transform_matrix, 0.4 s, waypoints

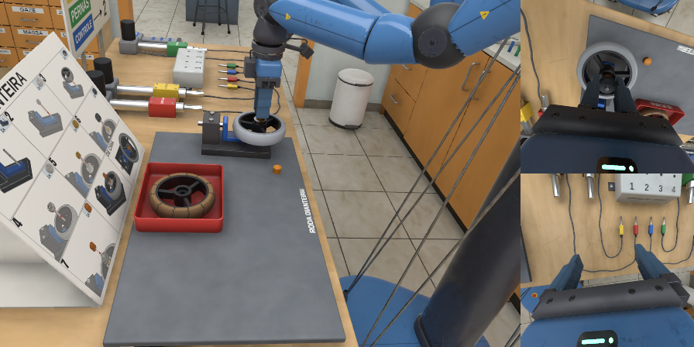R 473 -430 162, 40 -22 -89, 10 -96 28, 94. L 499 -161 118, 0 0 -100, -5 100 0, 28. Camera 617 651 532, -13 -80 -59, -99 9 10
right matrix: 0.912 0.099 0.398 0.473 0.198 -0.956 -0.217 -0.430 0.359 0.277 -0.891 0.162; gripper: 0.094
left matrix: -0.999 -0.051 0.000 0.499 -0.051 0.999 0.001 -0.161 -0.001 0.001 -1.000 0.118; gripper: 0.028

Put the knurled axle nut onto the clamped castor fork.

right matrix: 0.912 0.099 0.398 0.474 0.198 -0.956 -0.217 -0.431 0.359 0.276 -0.891 0.162
left matrix: -0.611 0.792 0.001 0.499 0.792 0.611 0.000 -0.162 0.000 0.001 -1.000 0.117; gripper: 0.000
